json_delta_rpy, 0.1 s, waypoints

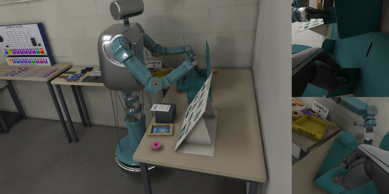R 406 18 73, -22 10 -97, 12 99 7, 0, tips 14 38 124, 21 49 125, 5 52 125. L 546 260 47, 56 -9 -82, 8 99 -5, 0, tips 16 -40 124, 21 -51 126, 4 -51 124. Base. Camera 462 -1526 811, -19 86 -47, 98 16 -12

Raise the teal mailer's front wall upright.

{"right": {"position": {"x": 16.3, "y": 1.8, "z": -1.3}, "rotation": {"roll": 0.9, "pitch": 10.1, "yaw": -0.5}, "grip": 0.01, "thumb": {"thumb_x": 4.5, "thumb_y": 24.6, "thumb_z": -11.2}, "index": {"index_x": -1.5, "index_y": -16.3, "index_z": -8.4}, "middle": {"middle_x": -0.4, "middle_y": -8.0, "middle_z": -4.8}}, "left": {"position": {"x": -2.5, "y": 0.8, "z": -9.8}, "rotation": {"roll": 0.0, "pitch": 1.1, "yaw": 0.0}, "thumb": {"thumb_x": 5.4, "thumb_y": -30.9, "thumb_z": -15.4}, "index": {"index_x": -3.8, "index_y": 33.5, "index_z": -21.9}, "middle": {"middle_x": 0.2, "middle_y": 3.5, "middle_z": -1.5}}, "base": {"forward": 0.0, "left": -0.2, "turn_left": 0.0}}
